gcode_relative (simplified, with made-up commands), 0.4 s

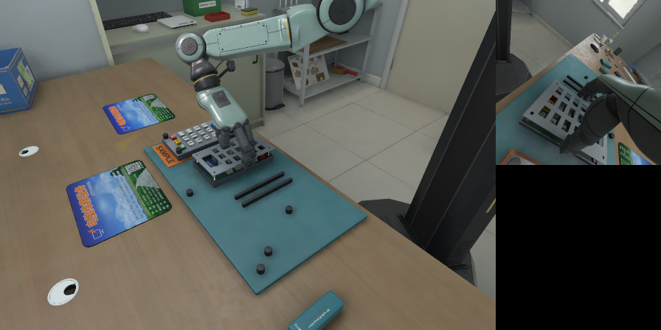R 644 52 60, -1 2 -100, -51 86 2, 104, tips 20 -5 149, 31 118 150, 8 118 150, -13 51 67. Base. Camera 656 705 522, -6 -78 -62, -100 9 -2

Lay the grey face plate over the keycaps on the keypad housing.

G91 G1 X0.8 Y-3.6 Z-1.9 A0.0 B0.0 C0.0 S89.4
